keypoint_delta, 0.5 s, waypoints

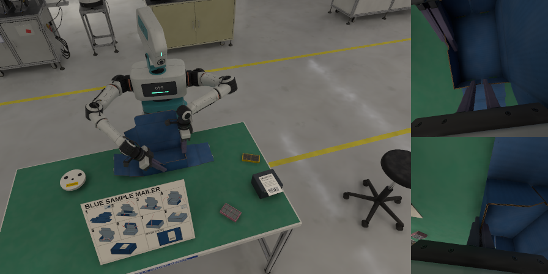R -247 1151 862, 57 82 12, -24 3 97, 3. L -140 1105 967, -8 99 -6, -24 4 97, 23. Base. Camera 1182, -1 72 69, 100 1 0

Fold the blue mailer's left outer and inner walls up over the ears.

R500502498505499475493501524 L499522497495498513495501504 B500500500
